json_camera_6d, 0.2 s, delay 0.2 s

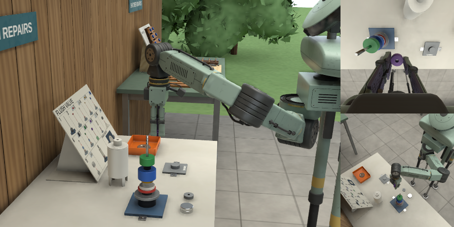R -38 49 1400, -2 96 29, 12 -29 95, 30. Base. Camera 691, 2 -96 -29
{"arm": {"position": [-0.038, 0.049, 1.400], "rotation": [-0.993, -0.050, 0.110, 0.119, -0.289, 0.950], "gripper": 0.030}, "base": [0.000, 0.000, 0.000]}

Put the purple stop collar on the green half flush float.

{"arm": {"position": [-0.064, 0.021, 1.322], "rotation": [-0.993, -0.050, 0.110, 0.120, -0.284, 0.951], "gripper": 0.020}, "base": [0.000, 0.000, 0.000]}
